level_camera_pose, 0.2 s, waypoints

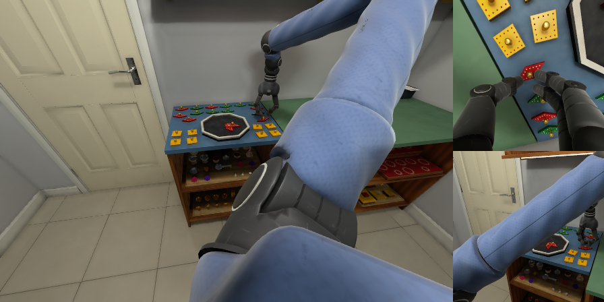R 220 440 890, -1 100 1, -96 -1 26, 18, tips 0 -21 177, 15 20 178, -15 19 178. Base. Head -64 39. Camera 1271, 0 63 77, 100 0 0
R555610473499600501404499526018t500500500i500500500m500500500 B500500500 E500500

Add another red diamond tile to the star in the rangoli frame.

R555615473499600501404499527006t500507500i500493500m500495500 E505500
